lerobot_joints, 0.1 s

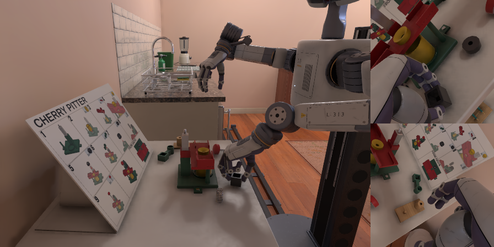R joints 98 31 -78 116 75 -78 52, 478 -2 233, 0 0 -100, 82 58 0, 62, tips 15 8 125, 24 85 126, 6 86 125, -10 40 66, -21 39 59. L joints 73 87 -91 131 55 -44 37, 432 310 28, 0 0 -100, -94 33 0, 25, tips 15 -27 124, 24 -67 125, 7 -68 125, -10 -40 63, -21 -39 57. Torso joints 633. Camera 571 909 402, 2 -94 -33, -100 -1 -1
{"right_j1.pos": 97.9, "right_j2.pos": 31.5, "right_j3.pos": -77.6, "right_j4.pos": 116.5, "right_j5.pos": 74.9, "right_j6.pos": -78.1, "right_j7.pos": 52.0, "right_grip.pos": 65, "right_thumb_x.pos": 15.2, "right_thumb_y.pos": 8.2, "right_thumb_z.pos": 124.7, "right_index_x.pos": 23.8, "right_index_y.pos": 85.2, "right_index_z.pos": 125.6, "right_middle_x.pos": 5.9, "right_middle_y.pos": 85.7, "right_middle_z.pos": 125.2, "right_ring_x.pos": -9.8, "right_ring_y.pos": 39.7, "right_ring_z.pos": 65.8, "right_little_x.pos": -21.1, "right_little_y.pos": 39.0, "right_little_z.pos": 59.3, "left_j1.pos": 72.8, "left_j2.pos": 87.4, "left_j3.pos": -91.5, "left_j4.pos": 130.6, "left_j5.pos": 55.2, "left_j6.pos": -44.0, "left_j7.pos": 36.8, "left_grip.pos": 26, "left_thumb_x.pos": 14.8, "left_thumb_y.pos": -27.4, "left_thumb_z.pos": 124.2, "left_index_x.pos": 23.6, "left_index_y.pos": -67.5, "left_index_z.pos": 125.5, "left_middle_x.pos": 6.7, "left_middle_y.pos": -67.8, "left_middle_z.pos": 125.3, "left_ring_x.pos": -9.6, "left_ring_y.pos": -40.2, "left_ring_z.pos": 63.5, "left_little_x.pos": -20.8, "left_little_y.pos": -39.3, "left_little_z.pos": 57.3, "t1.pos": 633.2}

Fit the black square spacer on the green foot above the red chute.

{"right_j1.pos": 97.9, "right_j2.pos": 31.5, "right_j3.pos": -77.6, "right_j4.pos": 116.6, "right_j5.pos": 74.9, "right_j6.pos": -78.1, "right_j7.pos": 52.1, "right_grip.pos": 65, "right_thumb_x.pos": 15.3, "right_thumb_y.pos": 7.7, "right_thumb_z.pos": 124.7, "right_index_x.pos": 23.8, "right_index_y.pos": 85.1, "right_index_z.pos": 125.6, "right_middle_x.pos": 5.9, "right_middle_y.pos": 85.5, "right_middle_z.pos": 125.3, "right_ring_x.pos": -9.9, "right_ring_y.pos": 39.7, "right_ring_z.pos": 65.2, "right_little_x.pos": -21.6, "right_little_y.pos": 39.0, "right_little_z.pos": 59.5, "left_j1.pos": 75.4, "left_j2.pos": 88.4, "left_j3.pos": -88.3, "left_j4.pos": 132.0, "left_j5.pos": 60.9, "left_j6.pos": -47.9, "left_j7.pos": 34.1, "left_grip.pos": 10, "left_thumb_x.pos": 17.1, "left_thumb_y.pos": -45.0, "left_thumb_z.pos": 119.3, "left_index_x.pos": 22.6, "left_index_y.pos": -57.6, "left_index_z.pos": 122.6, "left_middle_x.pos": 5.5, "left_middle_y.pos": -58.8, "left_middle_z.pos": 122.3, "left_ring_x.pos": -9.6, "left_ring_y.pos": -40.2, "left_ring_z.pos": 61.1, "left_little_x.pos": -20.2, "left_little_y.pos": -39.3, "left_little_z.pos": 55.1, "t1.pos": 633.3}
